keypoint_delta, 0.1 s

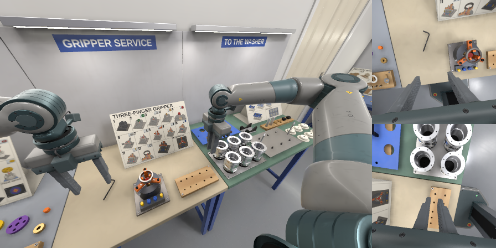R 119 424 413, 0 100 0, 42 0 -91, 18. L -291 375 214, 0 100 0, 91 0 42, 73. Base. Camera 586, 0 57 82, 100 0 0

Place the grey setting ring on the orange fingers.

done
